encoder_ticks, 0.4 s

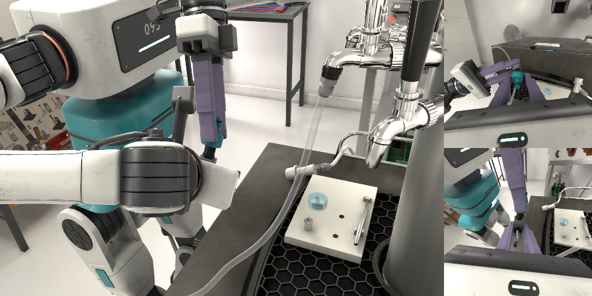R joints 107 68 -110 100 -30 80 -74, 365 -192 1057, -32 75 -59, 95 22 -23, 26. L joints 100 1 -73 101 85 -85 116, 370 -158 1114, 24 -39 -89, -20 87 -44, 40. Torso joints 379. Base. Camera 652 -597 1417, -44 72 -54, 87 48 -7
3267,2820,791,3188,1706,2963,1211,26,3184,2064,1219,3199,3013,1085,3370,40,379,0,0,2048

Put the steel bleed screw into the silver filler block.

3267,2820,791,3188,1706,2963,1211,0,3200,2077,1239,3190,3036,1065,3348,40,379,0,0,2048
